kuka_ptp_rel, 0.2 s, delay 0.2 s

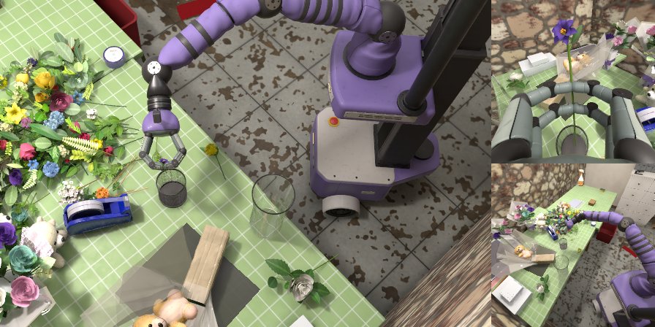R joints -6 66 42 54 37 54 -6, 625 491 245, -15 93 -35, 99 15 -2, 0, tips 18 -7 129, 18 5 130, -18 6 130, -18 -6 130. Torso joints 430. Camera 466 1079 1541, -3 -43 -90, -100 -5 6

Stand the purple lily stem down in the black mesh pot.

PTP_REL {A1 -0.11, A2 0.16, A3 0.07, A4 0.22, A5 0.05, A6 -0.30, A7 -0.24}
